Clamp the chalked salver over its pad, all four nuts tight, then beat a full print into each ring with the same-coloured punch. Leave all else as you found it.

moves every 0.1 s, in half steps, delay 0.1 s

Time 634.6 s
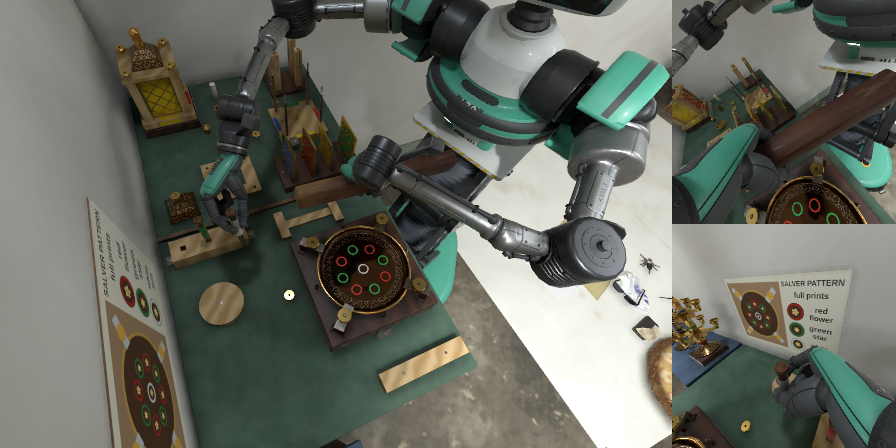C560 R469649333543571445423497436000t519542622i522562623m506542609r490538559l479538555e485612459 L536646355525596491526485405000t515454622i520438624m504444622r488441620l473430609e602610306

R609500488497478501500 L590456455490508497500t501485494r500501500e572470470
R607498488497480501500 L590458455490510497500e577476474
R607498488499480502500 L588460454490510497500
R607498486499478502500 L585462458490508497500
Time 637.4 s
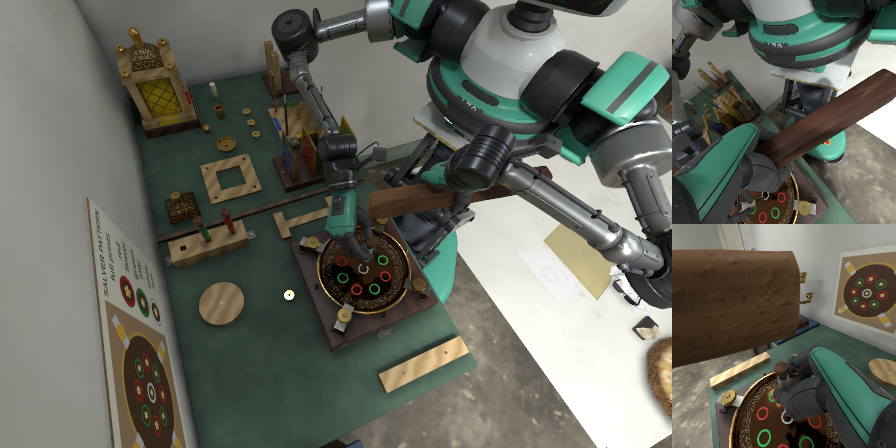C560 R533659327560573466457494410000t519542622i522562623m506542609r490538559l479538555e486622446 L568632338526594477515472405000t515454622i520438624m504444622r488442620l472431609e631601297

R507510504506500506500
R505508504505500504500
hold
Li500515495l501503500
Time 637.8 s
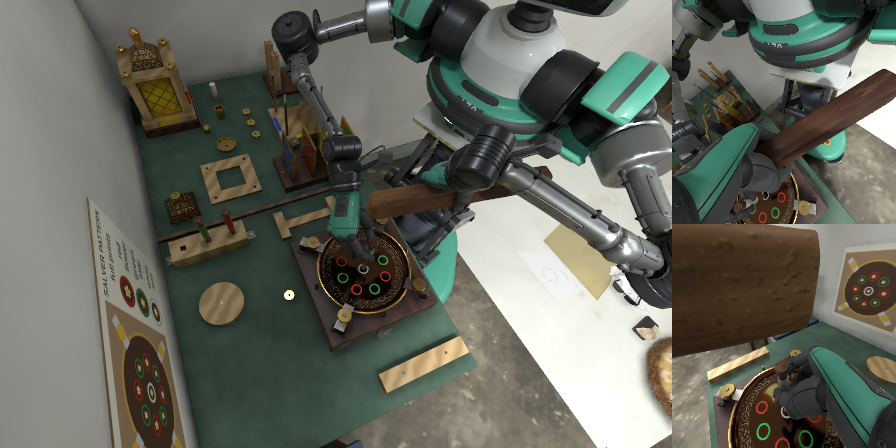C560 R534662328557576469457496410000t519542622i522562623m506542609r490538559l479538555e486623445 L568632338526594477515472405000t515454622i520438624m504444622r488442620l472431609e631601297

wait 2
R499500502
R499502502
R502506501
R502506501
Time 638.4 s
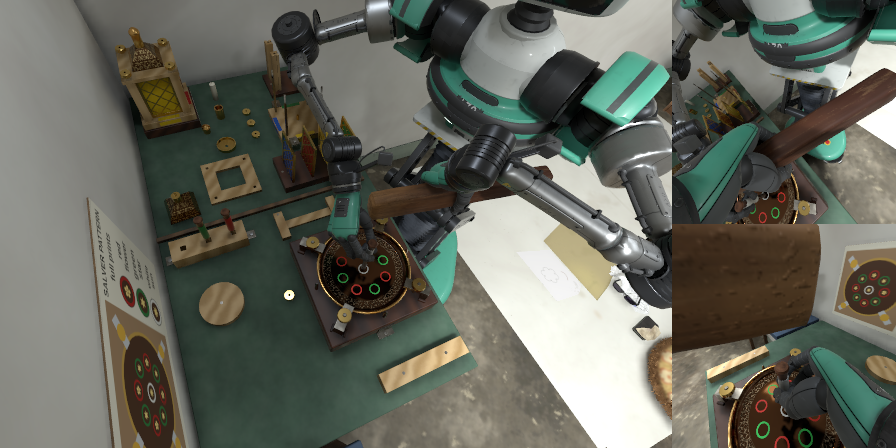C560 R534662328557576469457496410000t519542622i522562623m506542609r490538559l479538555e486623445 L568632338526594477515472405000t516454622i521438624m504444622r488443620l473432609e631601297

R500506500
R499506502
R499506502
R501506503
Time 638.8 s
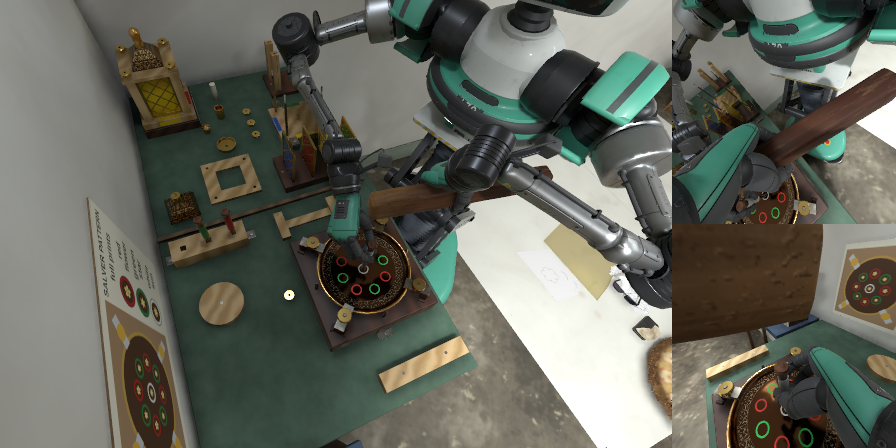C560 R534664328557576469457496410000t519542622i522562623m506542609r490538559l479538555e487623445 L568632338526594477515472405000t516454622i521438624m504444622r488443620l473432609e631601297

L499498502
R502506501
R500506500
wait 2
L500496500
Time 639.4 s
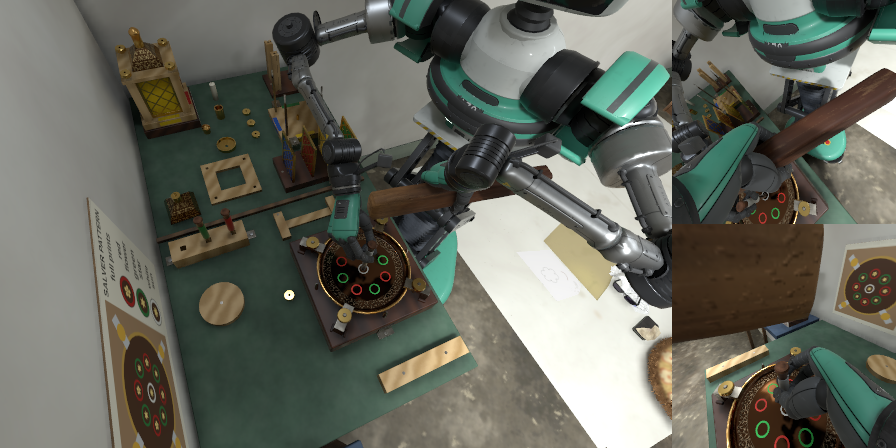C560 R534664328557576469457495410000t519543622i522562623m506542609r490538559l479538555e487624445 L568632338526594477515472405000t516454622i521438624m504444622r488443620l473432609e631601297

hold
L501494492499500502500t500485494i500514496
L500492479494500505500
L502490467492500506500e521488498
L503488463492500506500
L503490471494500505500t500484493l501503499
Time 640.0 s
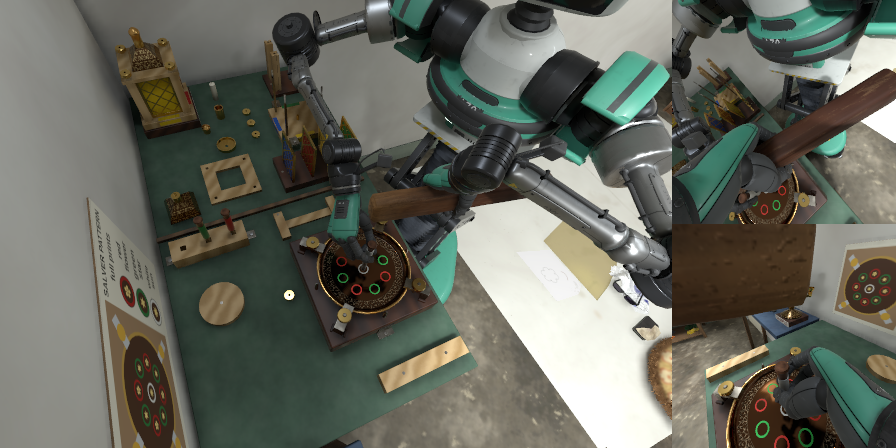C560 R534664328557576469457495410000t519543622i522562623m506542609r490538559l479538555e487624445 L568631335524594473515469406000t515455622i522438624m504444622r488443620l473431609e633600297

L500494485
L499574502
L501712517498498499500e523576505
L505670516
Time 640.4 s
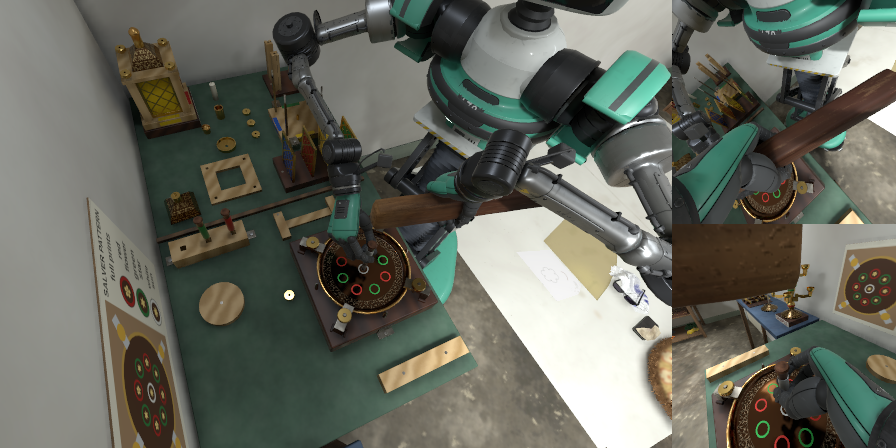C560 R534664328557576469457495410000t519543622i522562623m506542609r490538559l479538555e487623445 L568635331521593471516467407000t515454622i522438624m504444622r488443620l473432608e635601297

L503432497
L497288484501502503500t503477488m500501500r500500501l499499501e481424494
L498346493
hold
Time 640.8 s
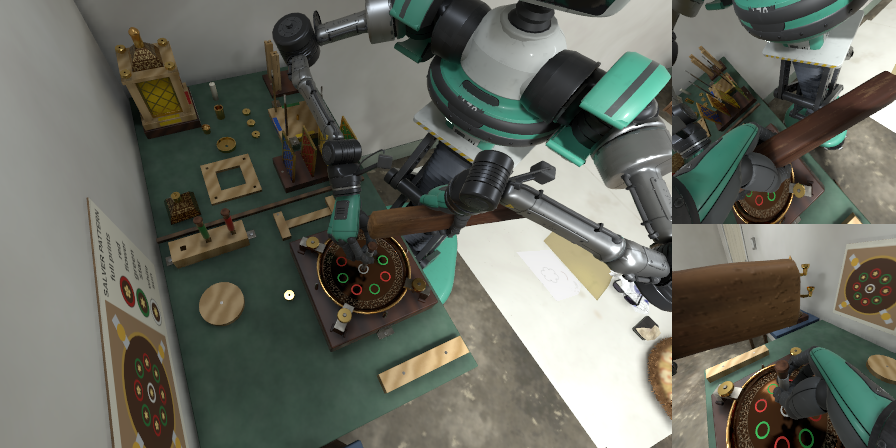C560 R534664328557576469457496410000t519543622i522563623m506542609r490538559l479538555e487623445 L569635331521593470517467407000t515454622i522438625m504444622r488443620l473433608e636602297

L500496500t503480490i498515495r500502500l501503500
R501506498
L500574506
L502712520t502482491r501503499e525578506
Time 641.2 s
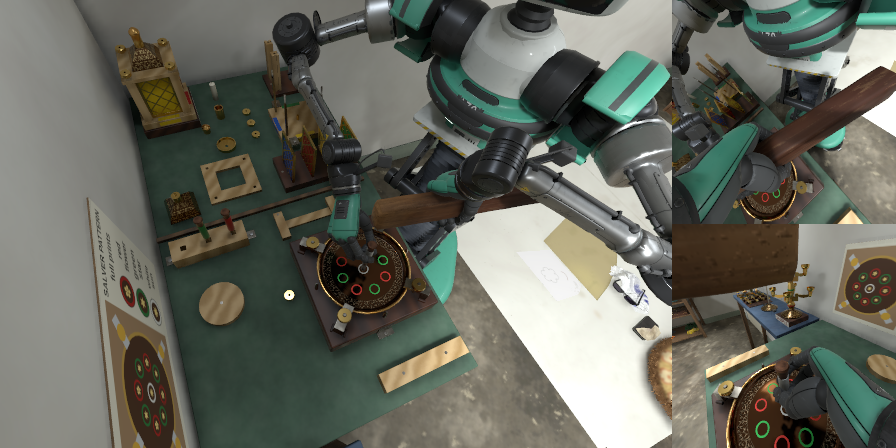C560 R534664328557576469457495410000t519543622i522563623m506542609r490538559l479538555e487624445 L569630330522593471516467407000t516452621i521437624m504445623r487443621l473432609e635599297

L505670516e522560505
L502432494e494474498
L493288481t502480490l500501500e477422495
R501504504 L498346493
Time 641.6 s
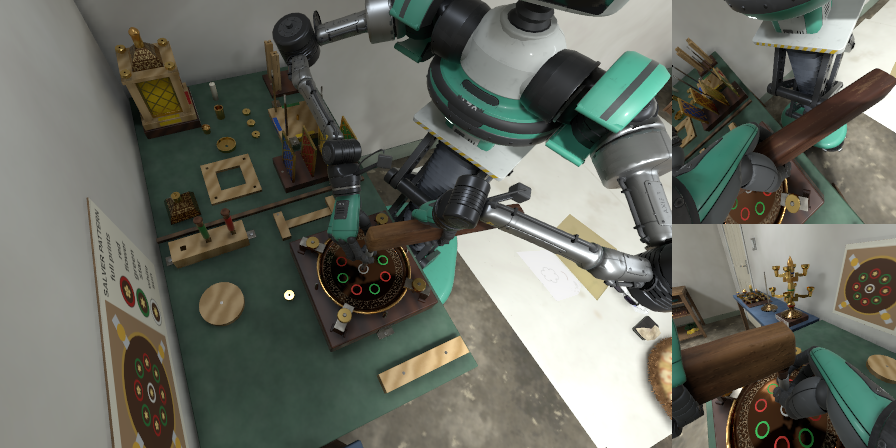C560 R534664328557576469457495410000t519543622i522563623m506542609r490538559l479538555e487624445 L569649332523593471516467407000t516451621i520437624m504445623r488445620l473434609e637606297

hold
L501496498
R501506498
L500574506
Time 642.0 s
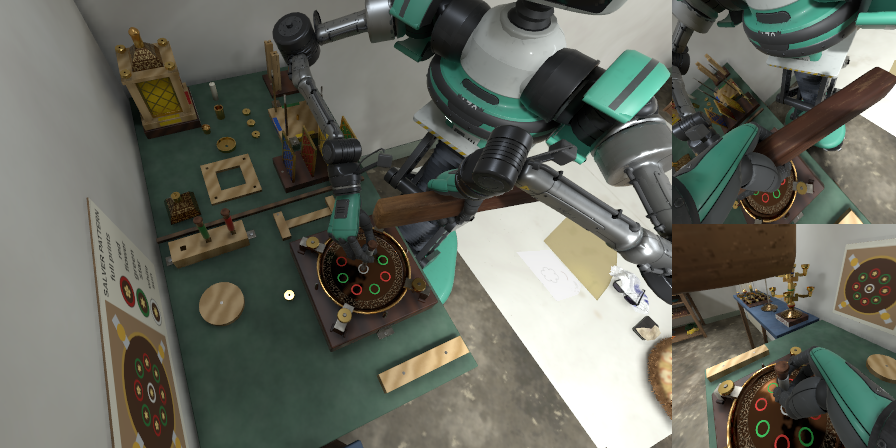C560 R534664328557576469457495410000t519543622i522563623m505542609r490538559l479538555e487624445 L569630331522593471516467407000t516451621i520437624m504445623r488445620l473434609e635599297

L502712520e525578506
L505670516
L502432494
L493288483e479422493
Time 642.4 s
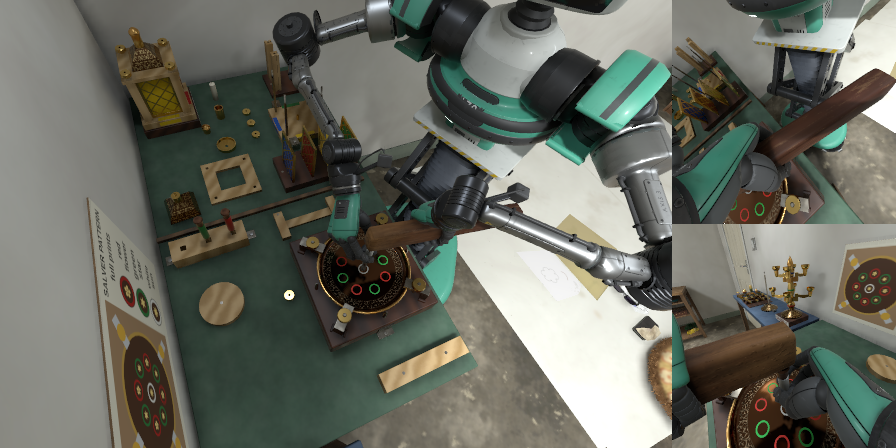C560 R534664328557576469457495410000t519543622i522563623m506542609r490538559l479538555e487624445 L570658333523593471515467407000t517451621i520436625m504445623r488445620l473434609e638610298

L498348493
L502454501
R500504500
hold
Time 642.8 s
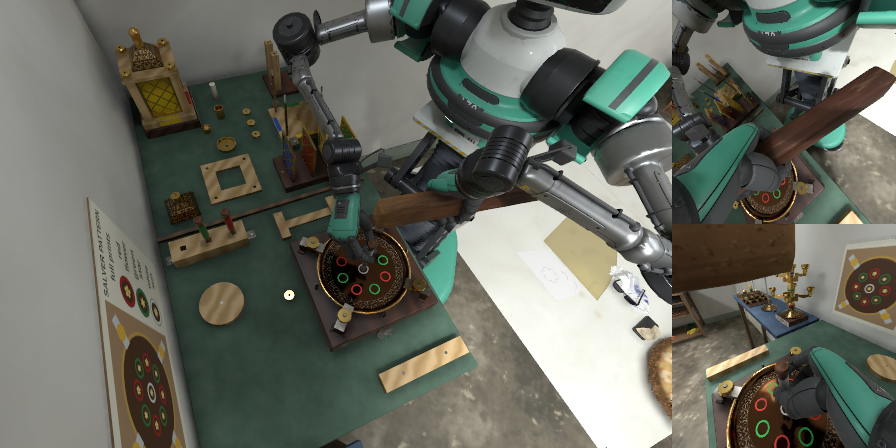C560 R534664329557576469457495410000t519543622i522563623m506542609r490538559l479538555e487624445 L569630331522593471516467407000t516451621i520436624m504445623r488445620l473434609e635599297

R500506500
L499522504
L500642513
L505728518e527584507
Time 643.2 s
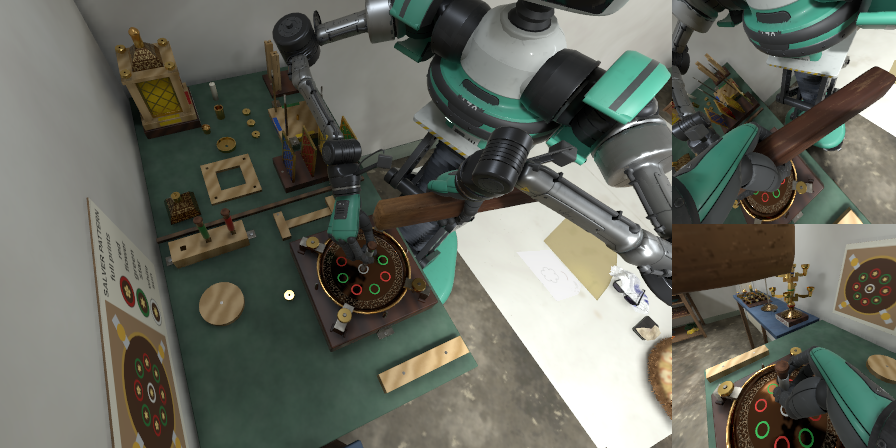C560 R534664328557576469457495410000t519543622i522563623m506542609r490538559l479538555e487624445 L569631331522593471516467407000t516451621i520436624m504445623r488445620l473434609e635600297

L505564506e510522501
L496332486e483436495
L494296486e478424495
R500504506 L501406498
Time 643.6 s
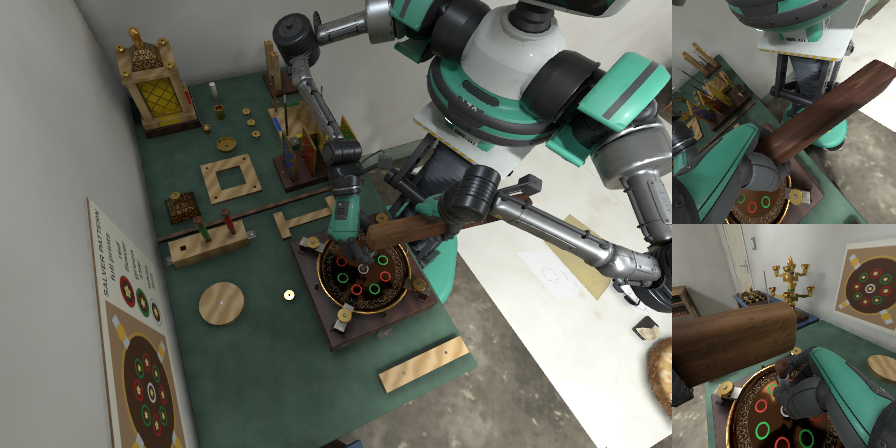C560 R534664328557576469457496410000t520543622i522563623m506542609r490538559l479538555e487624445 L569642331522593471516467407000t517450620i520436624m504445623r488445620l473434609e636604297

L500484500
R501506498
L500520500
L501640511
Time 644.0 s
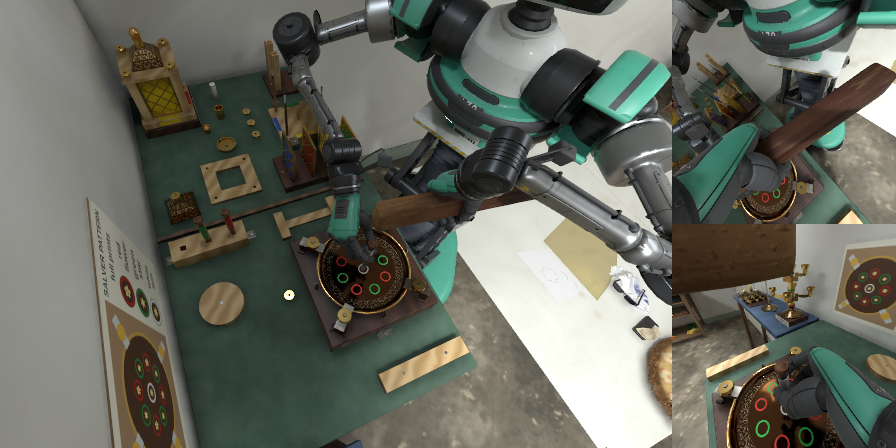C560 R534664328557576469457495410000t519544622i522563623m505542609r490538559l479538555e487624445 L569630331522593471516467407000t517450620i520436624m504445623r488445620l473434609e635599297

L504728520e527584507
L504566508e510522501
L498332487e483436495
L494296486e481426494
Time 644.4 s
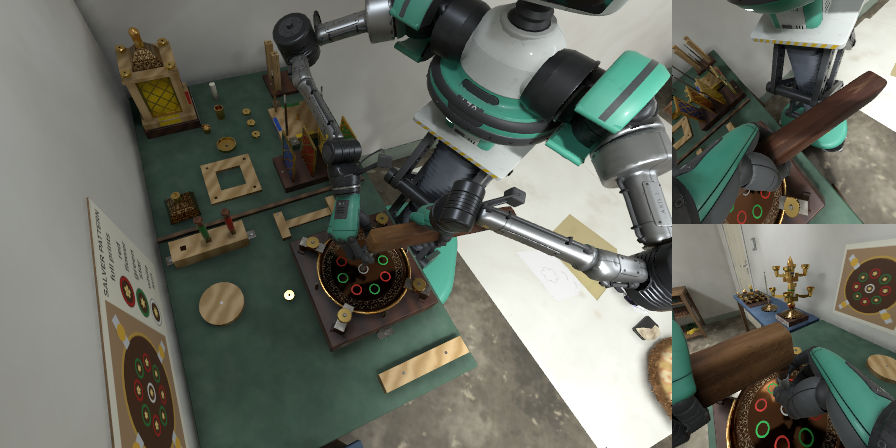C560 R534664328557576469457495410000t520544622i522563623m506542609r490538559l479538555e487624445 L570656333523593471516467407000t517450620i520435625m504445623r488446620l473434609e638609298

L501404498t502483491i500513496l500502500
hold
hold
hold
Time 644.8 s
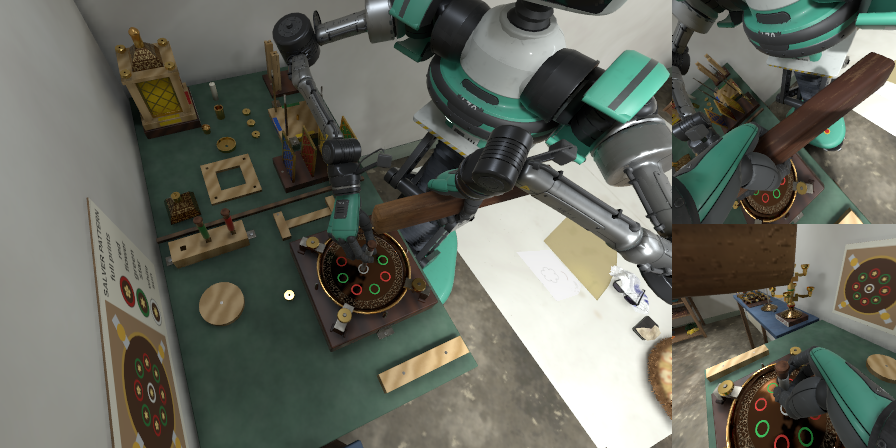C560 R534664329557576469457495410000t520544622i522563623m505542609r490538559l479538555e487624445 L569630331522593471516467407000t517449620i521438624m504445623r488445620l473434609e635600297

hold
L497496501
Ll501503499
L498496499
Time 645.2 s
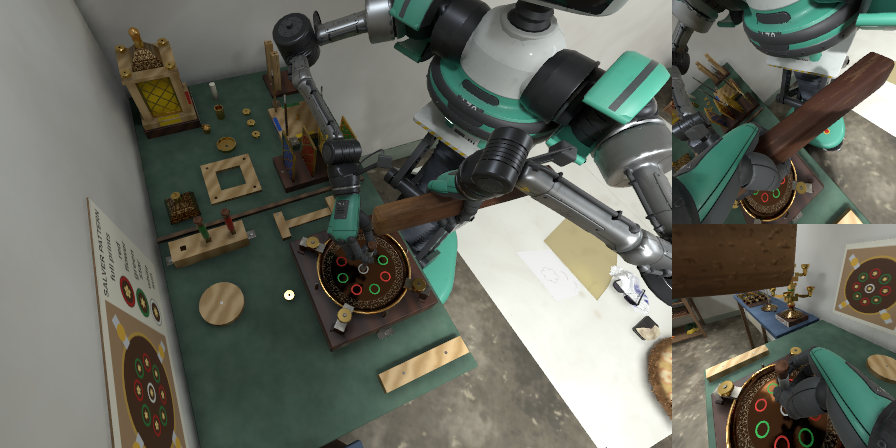C560 R534664328557576469457495410000t520544622i522563623m505542609r490538559l479538555e487624445 L569630331522593471516467407000t517449620i521438624m504445623r488445620l473434609e635599297

hold
Ll500501500
hold
L500576506
L501714517e525578506
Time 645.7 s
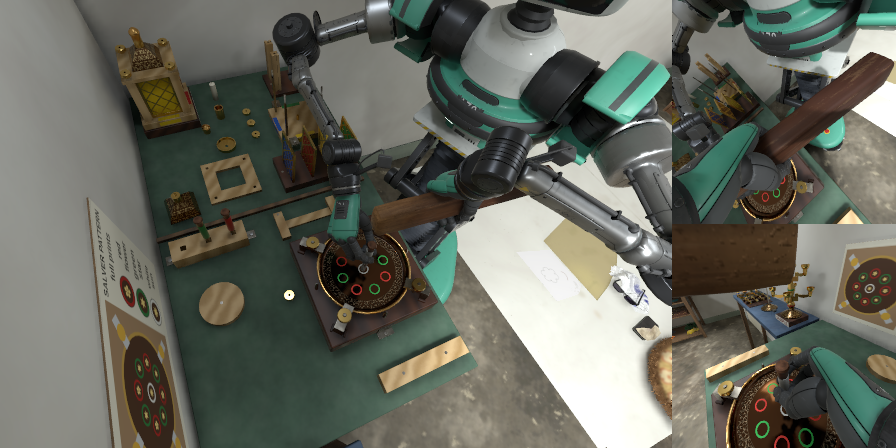C560 R534664328557576469457495410000t520544622i522563623m505542609r490538559l479538555e487624445 L569630330522593471516467407000t517449620i521438624m504445623r488446620l473435609e634599297

L506670514
L501430496502500501500
L497290484
L498348493e482444496
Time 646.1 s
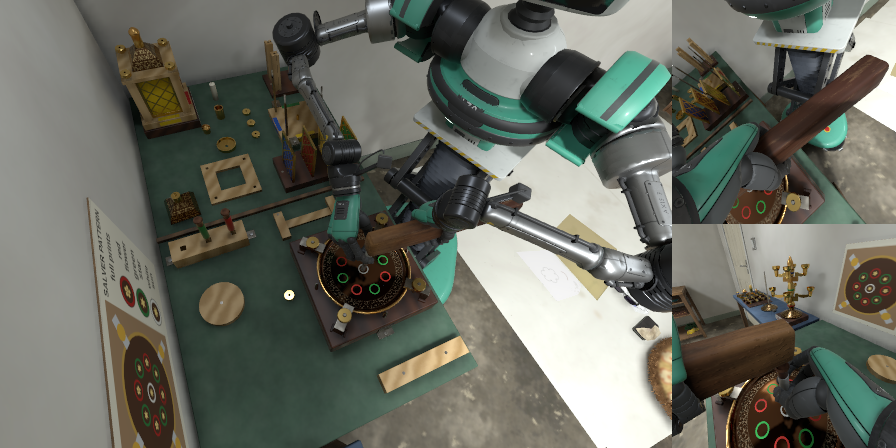C560 R534664328557576469457495410000t520544622i522563623m506542609r490538559l479538555e487624445 L569649332522593471516467407000t517448620i521438624m504445623r488446620l473435609e637607297

L502456501501502498500
hold
hold
hold
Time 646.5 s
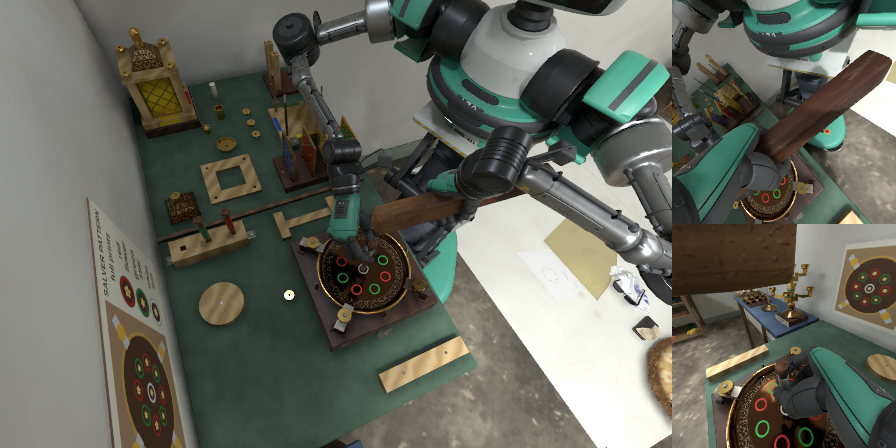C560 R534664328557576469457495410000t520544622i522563623m505542609r490538559l479538555e487624445 L569630331522593471516467407000t517448620i521438624m504445623r488446620l473435609e635600297

L500640513500498500500e520552502
L503738522e529586507
L506580508e512530502
L497332484501502503500e485438495
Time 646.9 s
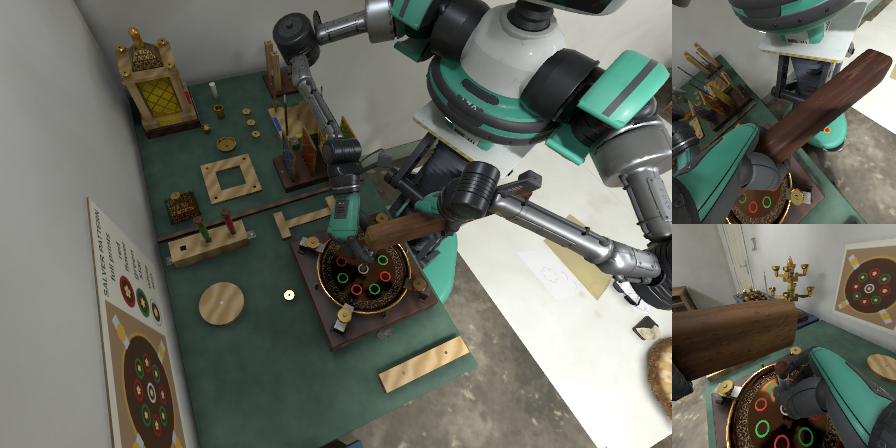C560 R534664329557576469457495410000t520544622i522563623m505542609r490538559l479538555e487624445 L569648332523593471517467407000t517448619i521438624m504445623r488446620l473435609e637609298

L495298484i500516495
L501406498t501485492
hold
L501498498i499514496
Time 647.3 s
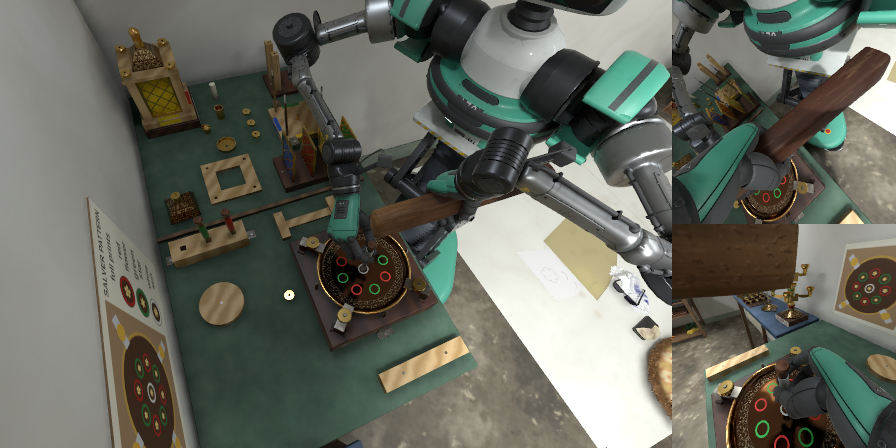C560 R534664329557576469457495410000t520544622i522563623m505542610r490538559l479538555e487624445 L569630331521593471516467407000t517448619i521438624m504445623r488446620l473435609e635600297

hold
hold
L500640513
R501506503 L502738520e529588507
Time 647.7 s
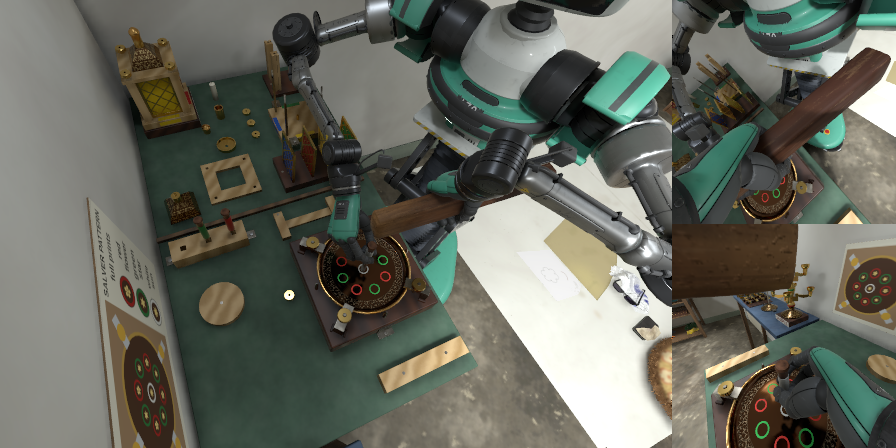C560 R534664328557576469457495410000t520544622i522563623m505542610r490538559l479538555e487624445 L569630330522593471516467407000t517448619i521438624m504445623r488446620l473435609e635600297

L506582508e512528502
L497332484e480436496
L496298486e474426496
L500404500
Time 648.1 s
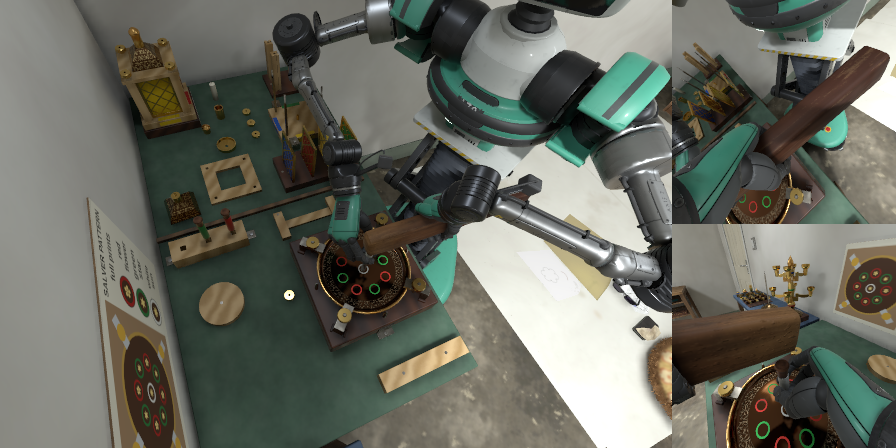C560 R534664328557576469457496410000t520544622i522563624m505542609r490538559l479538555e487624445 L569642331521593471516467407000t517448620i521438624m504445623r488446620l473435609e636604297

L502486501
hold
hold
hold
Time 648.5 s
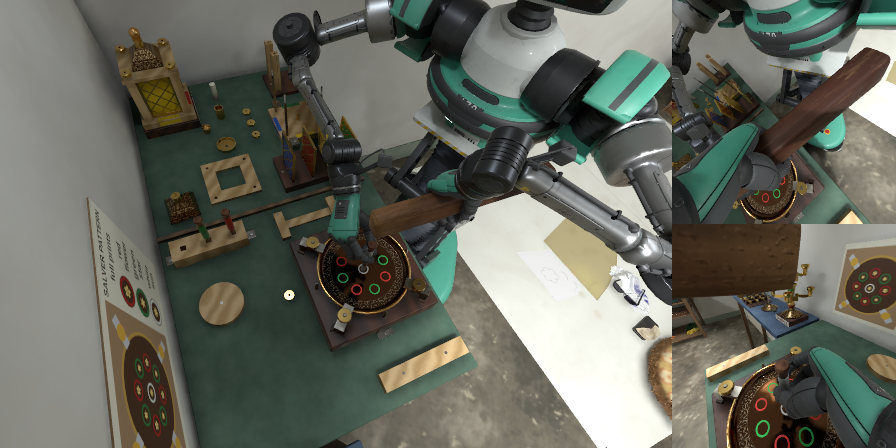C560 R534664328557576469457495410000t520544622i522563624m505542610r490538559l479538555e487624445 L569630331522593471516467407000t517448620i521438624m504445623r488446620l473435609e635600297

L500642513
R499506502 L503740522e529590507
L506580508e512528502
L497330484e483434495
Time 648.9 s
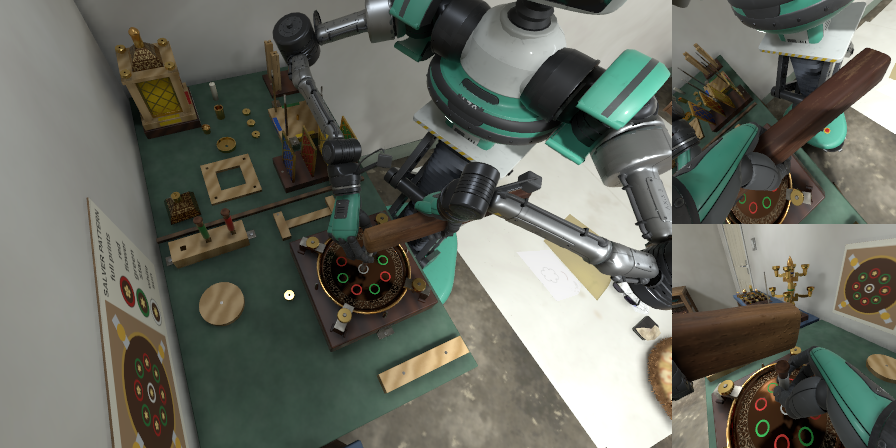C560 R534664329557576469457495410000t520544622i522563624m505542610r490538559l479538555e487624445 L569655333523593471516467407000t517448620i521438624m504445623r488446620l473435609e637609298

L494298486e477424495
L500406500
hold
hold
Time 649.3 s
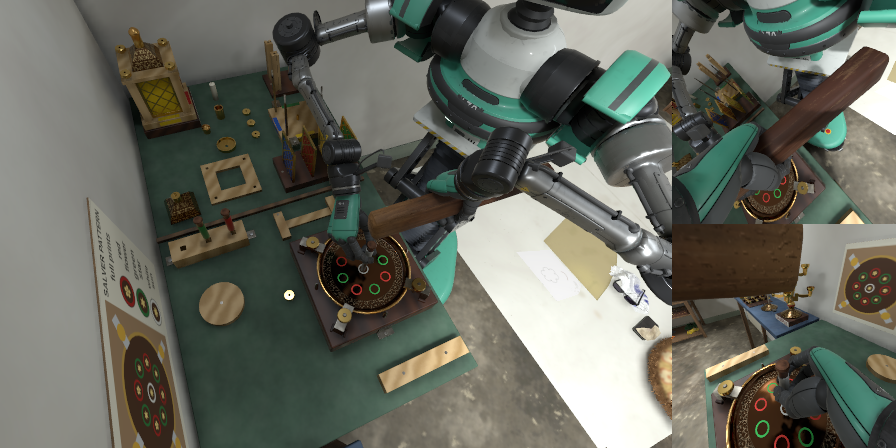C560 R534664329557576469457495410000t520545622i522563624m505542610r490538559l479538555e487624445 L568630331521593471516467407000t517448620i521438624m504445623r488446620l473435609e635600297

hold
hold
L500642513
L504738520e529588507
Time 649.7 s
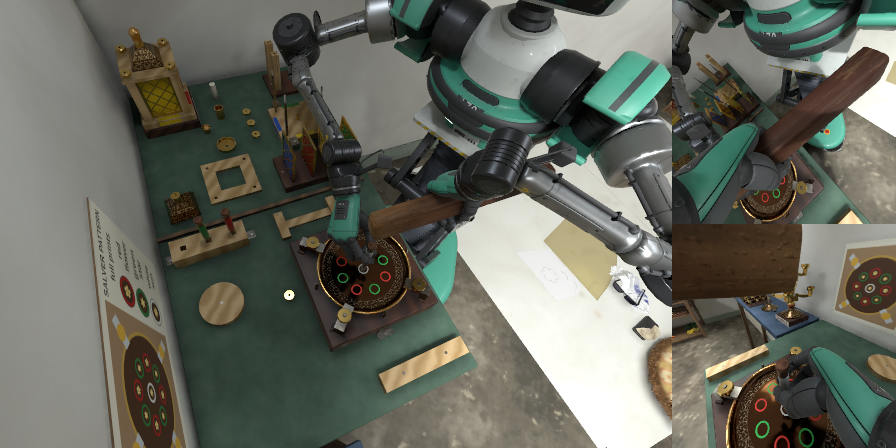C560 R534664328557576469457495410000t520545622i522563624m505542610r490538559l479538555e487624445 L569630331522593471516467407000t517448620i521439624m504445623r488446620l473435609e634600297

L506580508e512528502
L497332491e483436495
L493300515e466426495
L499406550t502484491
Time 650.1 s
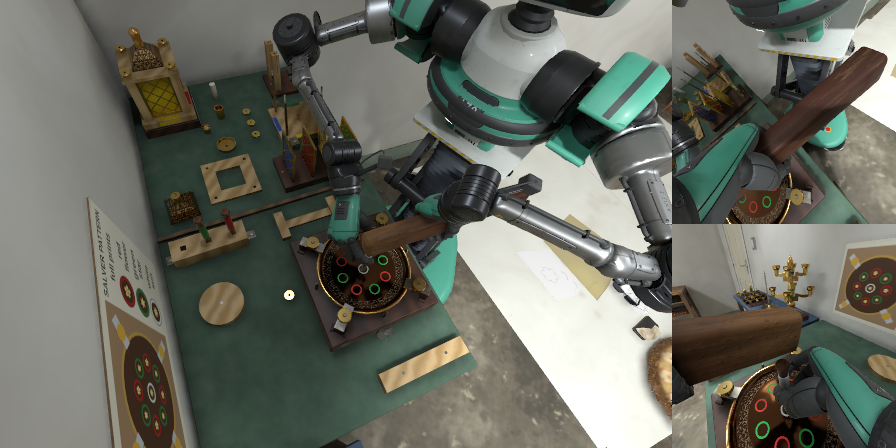C560 R534664328557576469457496410000t520545621i522563624m505542609r490538559l479538555e487624445 L569641331521593471516467407000t517448620i521439624m504445623r488446620l473435609e636604297

L501484544
hold
R501506498
hold
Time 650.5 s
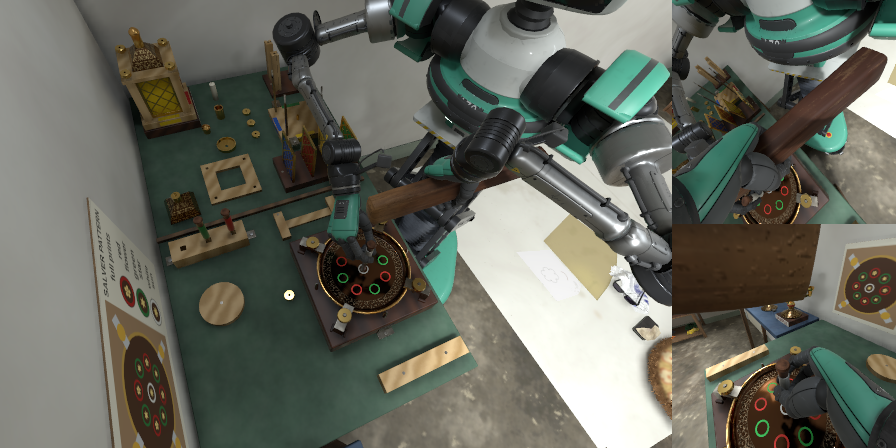C560 R534664329557576469457495410000t520545621i522563624m505542610r490538559l479538555e487624445 L568630338522593471516467407000t517448619i521439624m504445623r488446620l473435609e632599297

R499504502 L497498501
R491496503502502501500 L496498499500502500500
R475484505502504501500 L493498496501504503500
R455460504500508500500 L490496493501508503500
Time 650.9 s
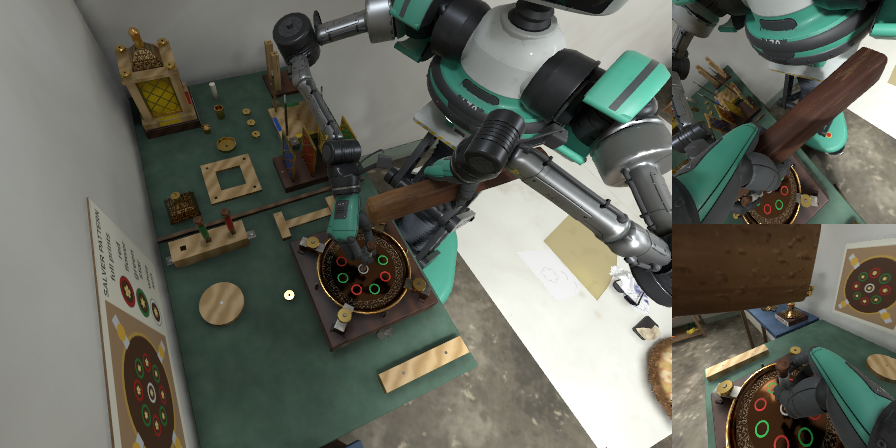C560 R534664329557576469456496410000t520545621i522563624m505542610r490538559l479538555e487623446 L568630338522593471516467407000t517448619i521439624m504445623r488446620l473435609e631600297

R435442507500512500500 L488496492501510504500
R415440511500516500500 L485496489501514504500
R403450513500518500500 L482496484503518505500
R395470513500520500500 L479496481503520505500
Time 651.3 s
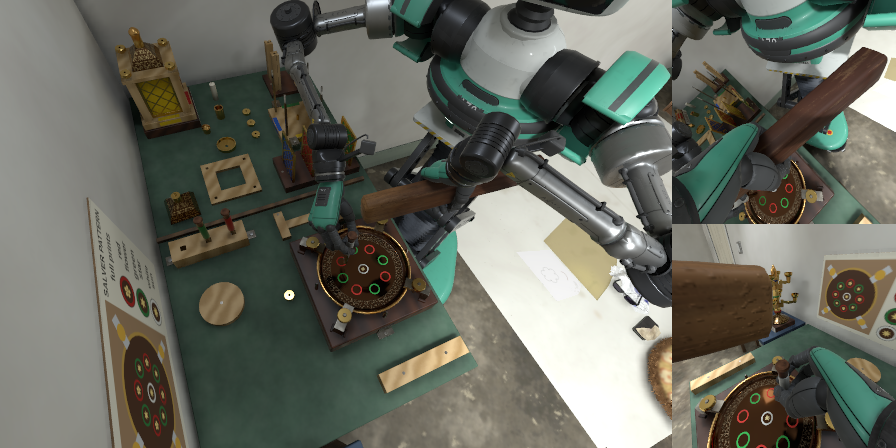C560 R521655329554577465449496414000t520545621i522563624m505542610r490538559l479538555e485618450 L566630336518594470510468406000t517448619i521439624m504445623r488446620l473435609e630600297

R391488512500522500500e498480527 L477498480502522507500
R389496511500522500500 L475498479502522507500
R389498513500522500500 L476496478500522506500
R390498515500522500500 L476496478501522504500e482494503
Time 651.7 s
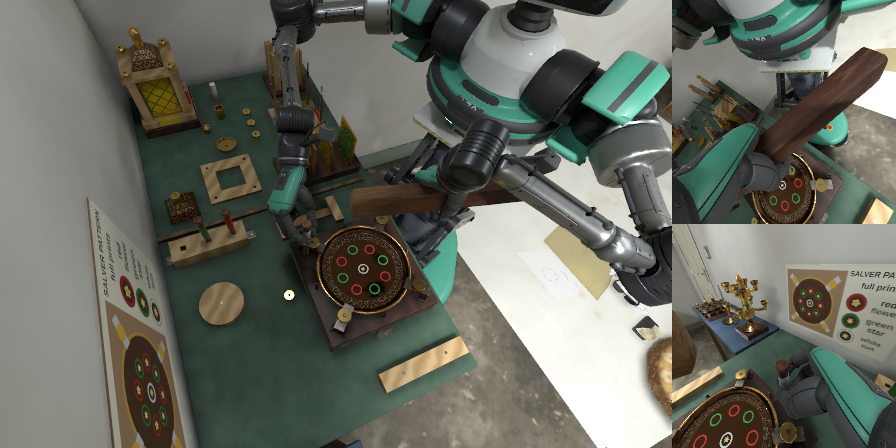C560 R501651331549576458438496421000t520545621i522563624m505542610r490538559l479538555e485614456 L561630332510595469498469405000t517448619i521439624m504445623r488446620l473435609e626601298

R390498515502522501500 L477496480503522505500e487484502
R391498514501520503500 L477496480502520507500e491478501
R391500512499520502500 L479496481502518507500e491486501
R391498512500522500500 L484496484501516504500e489494503
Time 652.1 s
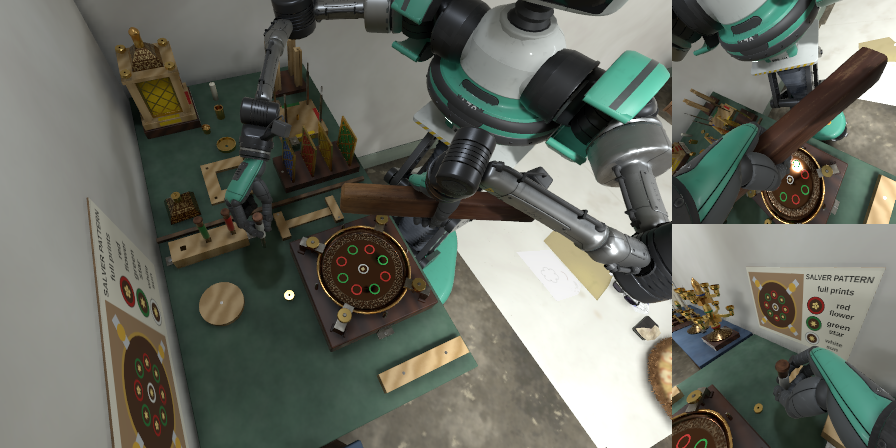C560 R476651333541577451426497433000t520545621i522563624m505542610r490538559l479538555e485612458 L555630327501595470484470406000t517448619i521439624m504445623r488446620l473435609e623598298

R389498513500522500500 L487496489501512503500e489498503
R391500514500522500500 L492498493501508503500
R393506514499522502500 L494498494501506503500
R398520512501522503500 Lt501485492
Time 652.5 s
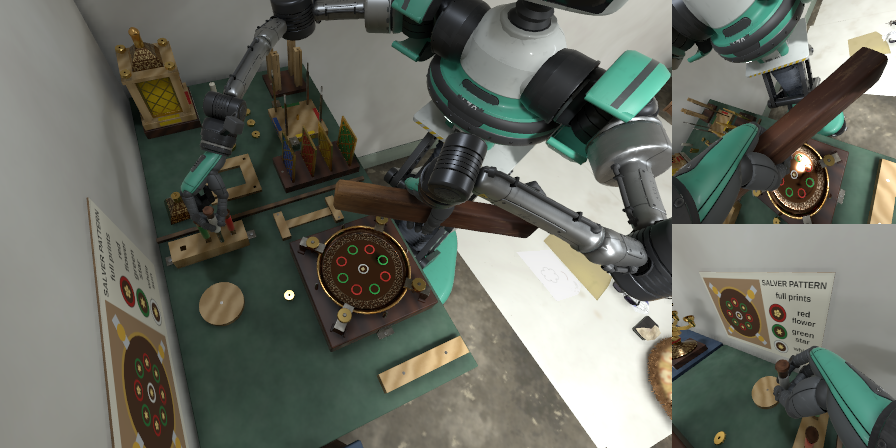C560 R452651335534577445417497444000t520545621i522563624m505542610r490538559l479538555e484612456 L552630324496595470476470408000t517448619i521439624m504445623r488446620l473435609e621598298

R404540512502520501500
R421560511500516500500
R439568508499512502500 L502496501500500500500
R465558506499508502500
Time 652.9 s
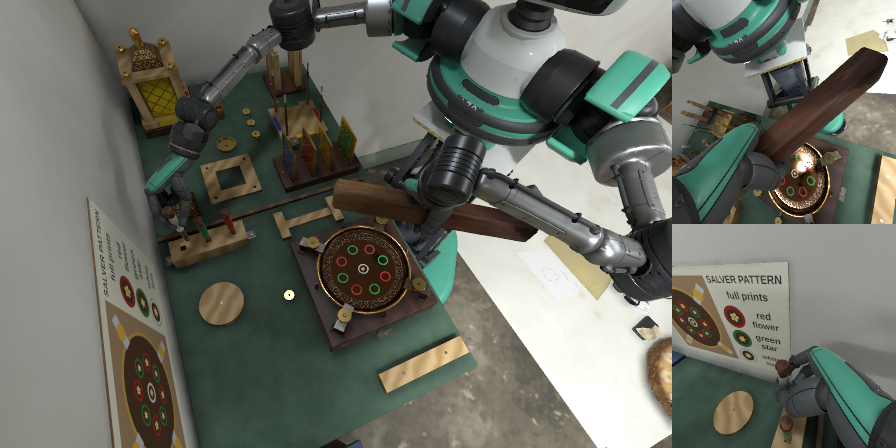C560 R432658337526577442410498456000t520545621i522564624m505542610r490538559l479538555e485615450 L551630323495595471475470408000t517448619i521439624m504445623r488446620l473435609e621598298

R485538501
R497518501
Re497494497
R502500501
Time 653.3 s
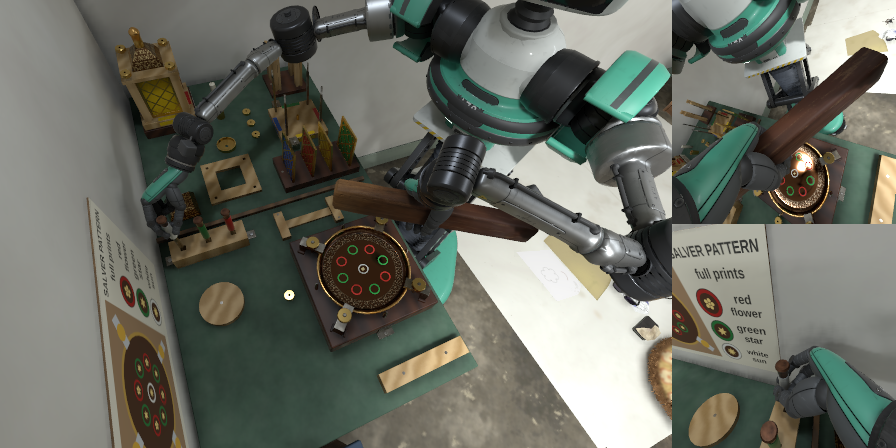C560 R427667337524577441409497459000t520545621i522563624m505542610r490538559l479538555e486619446 L551630323495595470474470408000t517448619i521439624m504445623r488446620l473435609e621598298

hold
hold
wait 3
L503498503
hold
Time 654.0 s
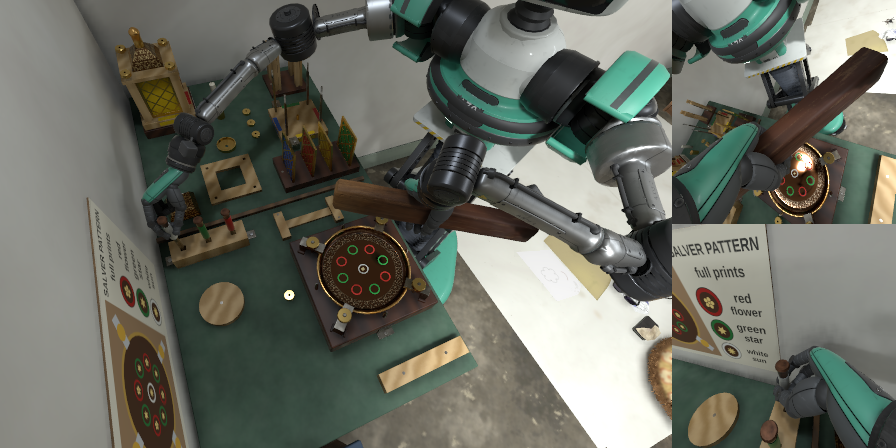C560 R427668337524577441409497459000t520545621i522563624m505542610r490538559l479538555e485618446 L551630323495595470475470408000t517448619i521439624m504445623r488446620l473435609e621598298

L501496503
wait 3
R502498501
R504502501
R504504501
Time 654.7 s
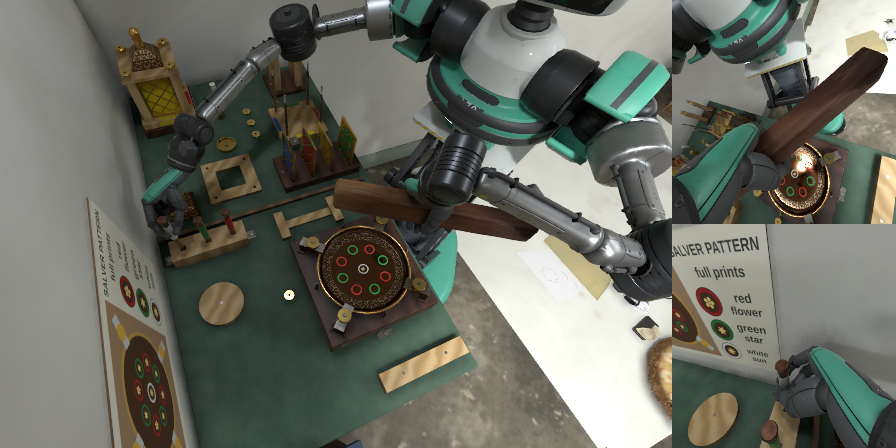C560 R427668337524577441409497459000t520545621i522563624m505542610r490538559l479538555e485618446 L551630324495595470475470408000t517448619i521439624m504445623r488446620l473435609e621598298

R502506501
R500504500
R499504502
R502504501
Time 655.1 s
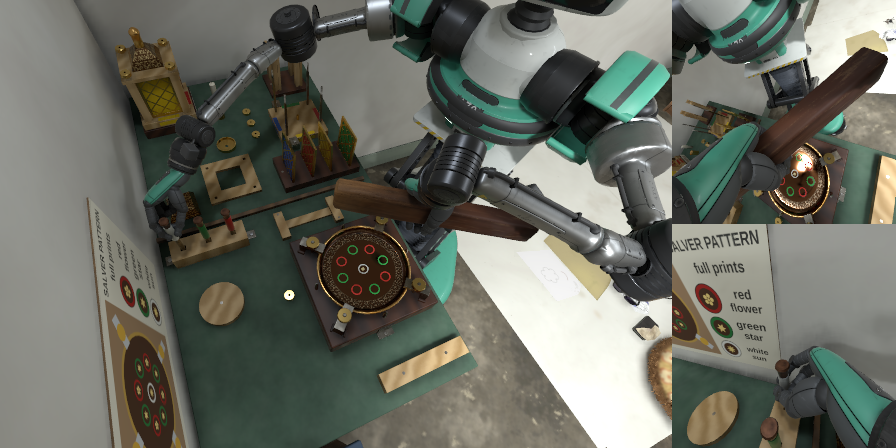C560 R428669337524577441409497459000t520545621i522563624m505542610r490538559l479538555e485619446 L551630324495595470475470408000t517448619i521439624m504445623r488446620l473435609e621598298

R502504501
R502504501
R499506502
R500508500
